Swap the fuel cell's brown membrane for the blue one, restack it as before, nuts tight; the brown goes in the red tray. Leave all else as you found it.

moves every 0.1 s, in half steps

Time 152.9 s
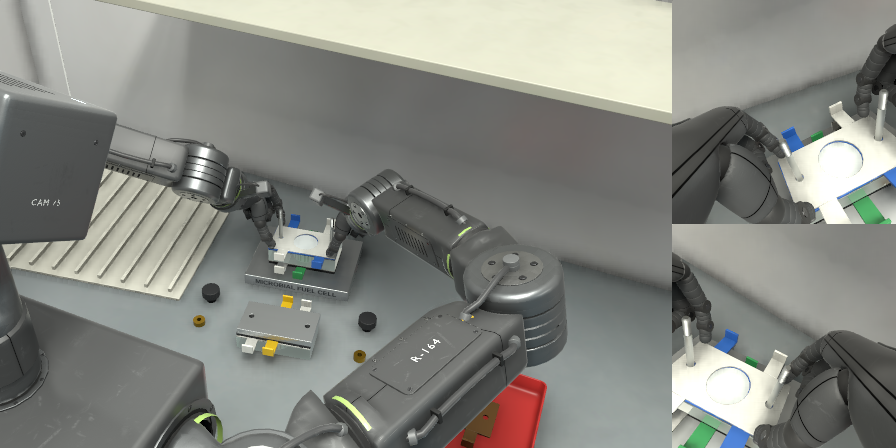C539 R508676461463593508522500598032t512508604i512570605m505536562r492534556l482533550e548619368 L483676467537593491478500402035t512493604i512427605m505464562r491466556l482467550e391610433

R528446481t500486500i500513501 L469442495t500513500i500486500
R518446464 L468444477t500506500i500496500e466464489
R503464441t500498500 L471460450
R487482413e534474443 L474480418t500499500
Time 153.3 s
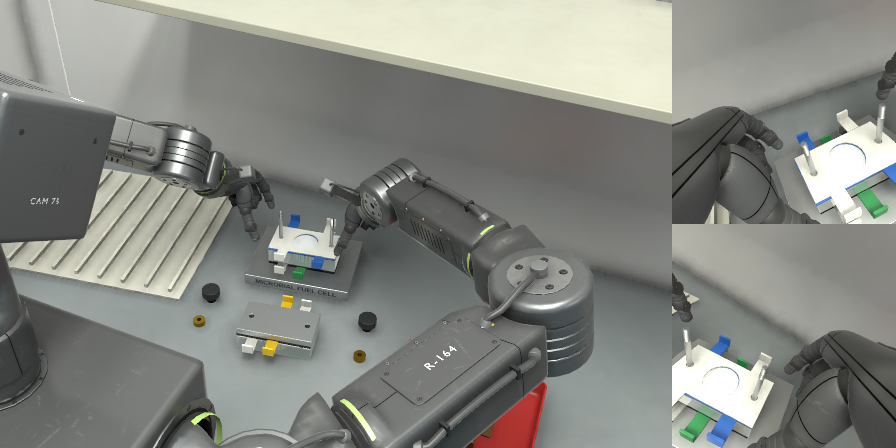C539 R510668455464593508522500598048t512498604i512581606m505536562r492534556l482533550e552615362 L478668462537593492479500402049t512503604i512419605m505464562r491466556l482467550e385605431

R474494386 L473492389
R466496369 L471496369e477488492
R464498361 L472498359e487486494
R465502370 L474502367e498490497
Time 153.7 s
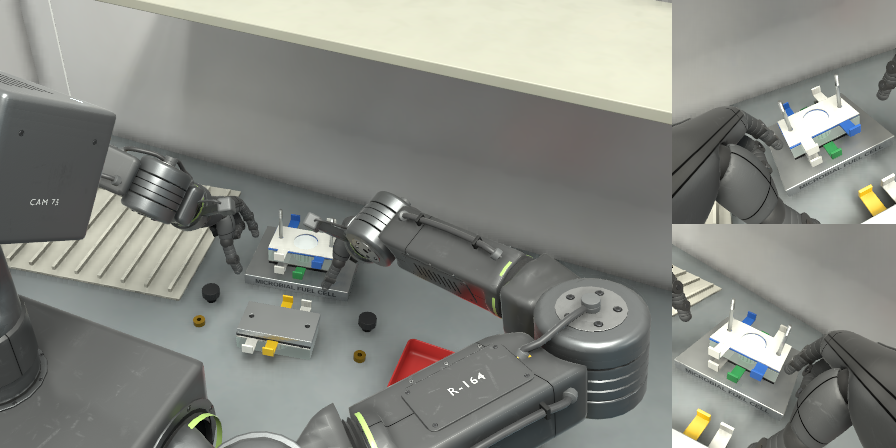C539 R505667434464593509522499598048t512498604i512581606m505536562r492534556l482533550e559612349 L473667441537593492479500402048t512502604i512419605m505464562r491466556l482467550e380603430

R471506390498500501500 L479506387498502501500e504496500
R476518419 L485518418e514508504
R484532452 L492532449e516516507
R489534476 L497534474
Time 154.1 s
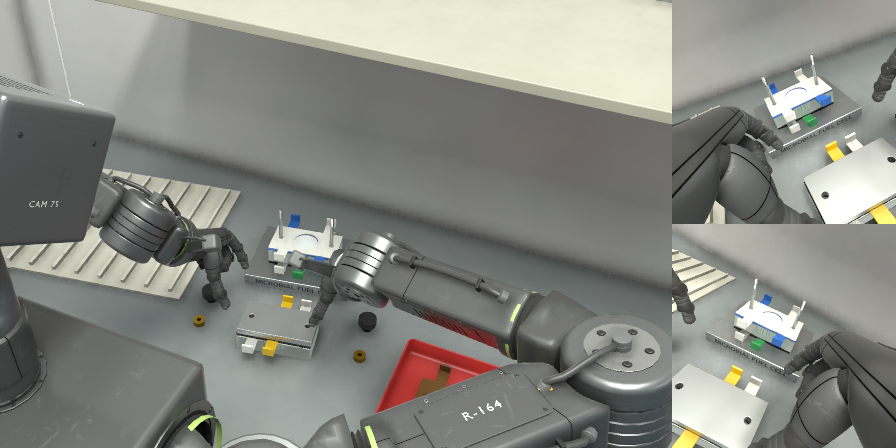C539 R502671421463593509522500597048t512498604i512581606m505536562r492534556l482533550e563614340 L471671428537593491478500402048t512502604i512419605m505464562r491466556l482467550e382603430

R492524491 L498524489
hold
hold
hold
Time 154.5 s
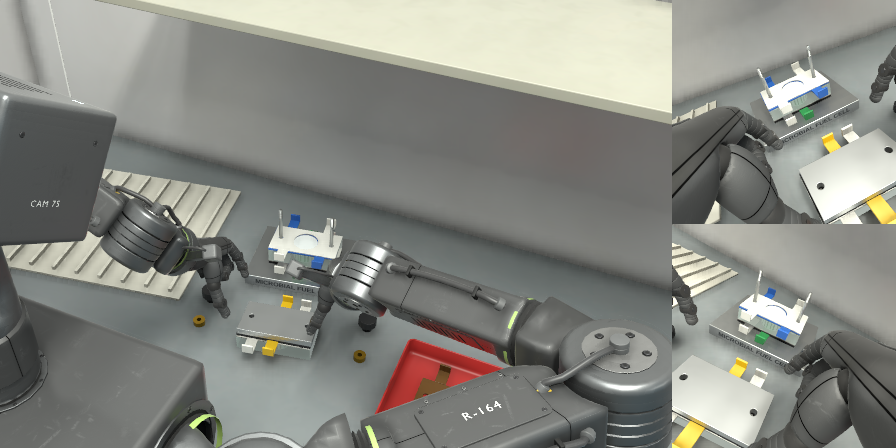C539 R501673420463593508522500598048t512498604i512581606m505536562r492534556l482533550e563616340 L471673427537593491478499402048t512502604i512419605m505464562r491466556l482467550e383605431

hold
R497512499 L502514499
R496528500 L503530498502500499500
R494548501 L508548498
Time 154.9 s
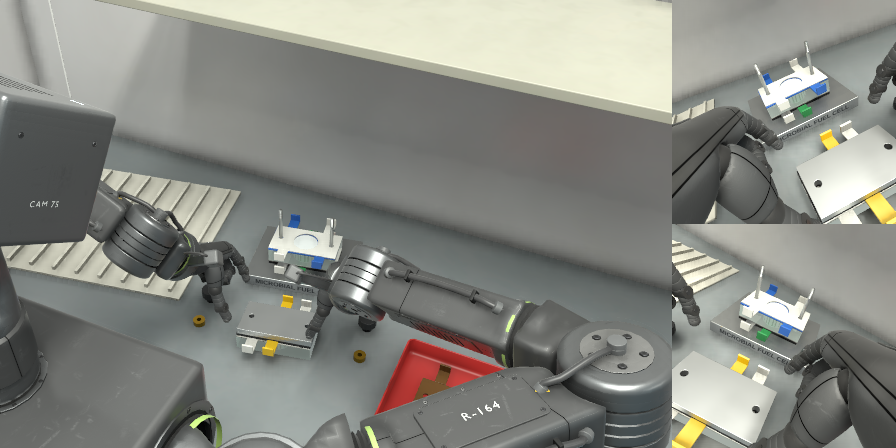C539 R501676421463593508522500598048t512498604i512581606m505536562r492534556l482533550e563617341 L471676427537593491478500402048t512502604i512419605m505464562r491466556l482467550e384606431

R494560501 L510560497503498501500e529540514
R492564502502498499500 L510566497e537542511
R491560501 L511562496
R488548500 L510550497
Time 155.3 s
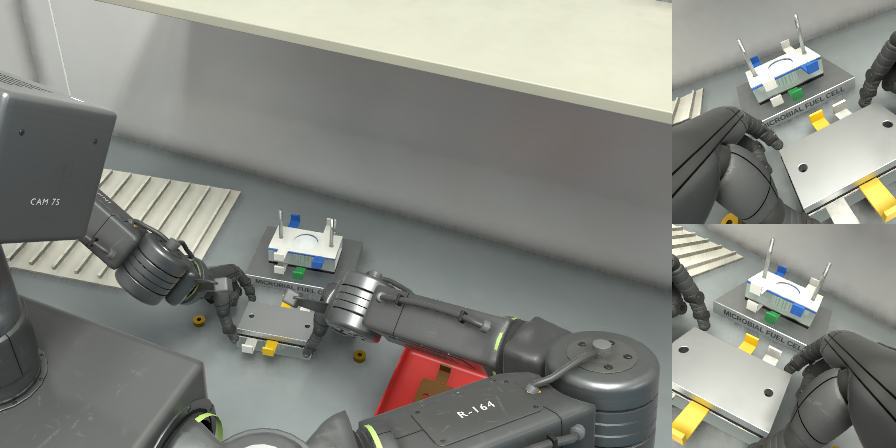C539 R500686421463593508521500598048t512498604i512581606m505536562r492534556l482533550e563623344 L474686427536593492478500402048t512502604i512419605m505464562r491466556l482467550e389613433

R488536500 L507536496
R491520501 L505520497
hold
L501502497
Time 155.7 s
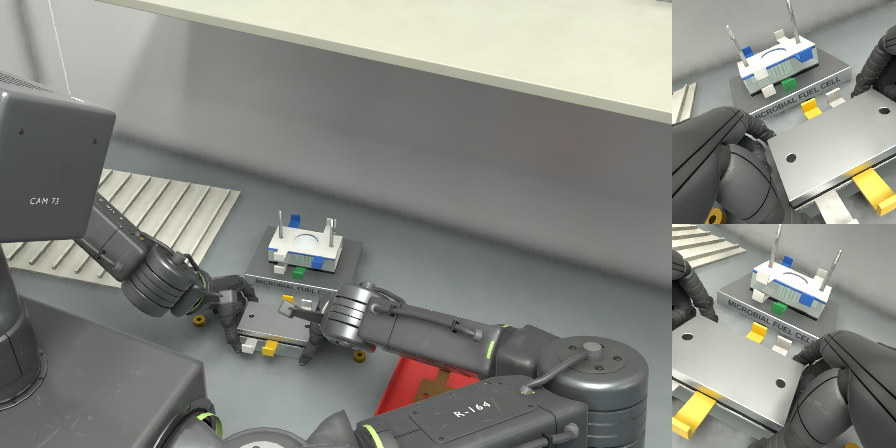C539 R499690421463593508521500598048t512498604i512581606m505536562r492534556l482533550e562626345 L475690427536593493479501402048t512502604i512419605m505464562r491466556l482467550e391617434

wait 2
Rt500506501i500497500 Lt500494500i500506500
hold
Rt500506500i500497499 Li500506500
Ri500497500 Lt500495500i500506500
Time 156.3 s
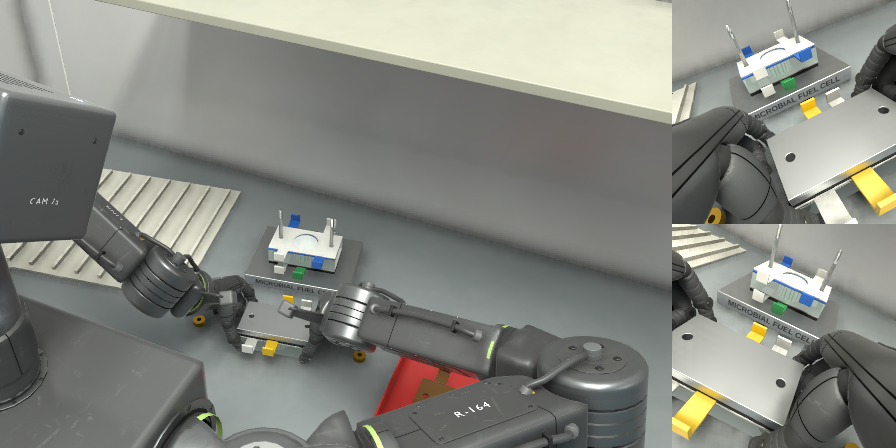C539 R499690421463593508521500598041t512503605i512577606m505536562r492534556l482533550e562626345 L475690427536593493479501402040t512497604i512425605m505464562r491466556l482467550e391617434

Rt500502500i500496500 Lt500495500i500506500
Rt500504500i500495500 Lt501500500i500506500
Lt501496500i501505500
Rt500499500i500501500 Lt501485500i501515499m500500498r500500498l500500499
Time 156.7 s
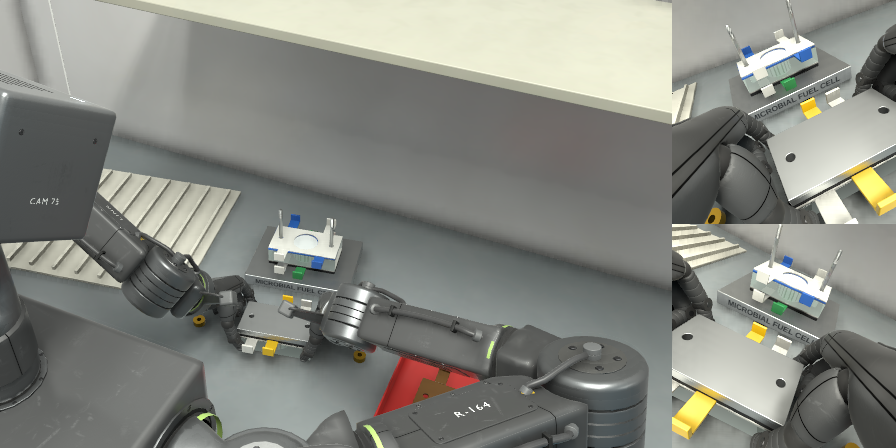C539 R499690421463593508521500598037t512506605i512574605m505536562r492534556l482533550e562626345 L475690427536593493479501402038t513497604i512429605m505464562r491466556l482467550e391617434

Rt501508500i501491500m500500499r500500499 Lt501474498i502523497m500500497l500500498
Rt502518499i502481499m500500498r500500497l500500498 Lt501472497i502526496r500500497
Rt502526496i502473496m500500497 Lt502472496i503527495m500500497l501500498
Lm500500497r500500498l501500498
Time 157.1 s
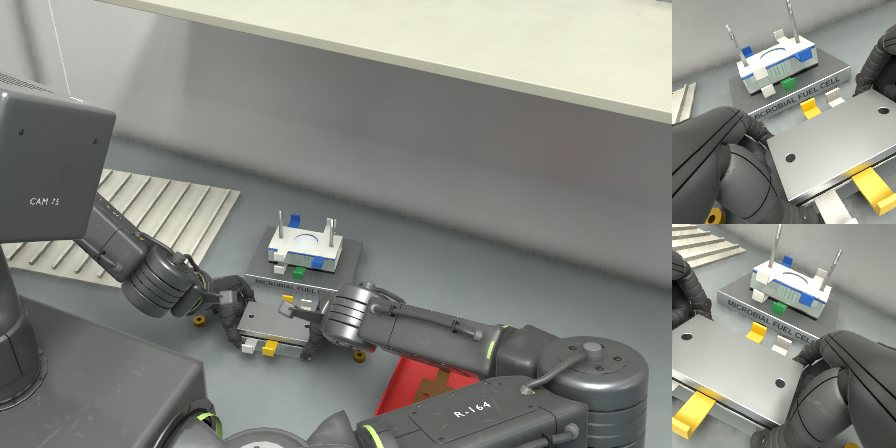C539 R499690421463593508521500598034t512507605i513572605m505536560r492533553l482533548e562626345 L475690427536593493479501402035t512494605i512430605m505463558r491466553l482467547e391617434

Rt502527495i502474495m500500497r500500498l500500498 Lt502472495r500500498
Rr500500498 Lm500500497r500500498l500500498
Rm500500497r500500498l501500498
Rr500500498l501501498 Lt501473496m500500498r500500498l500500498
hold
Rm500500498r500500498l500500498 Lm500499498r500499498l500499498
R499496498 L499496498
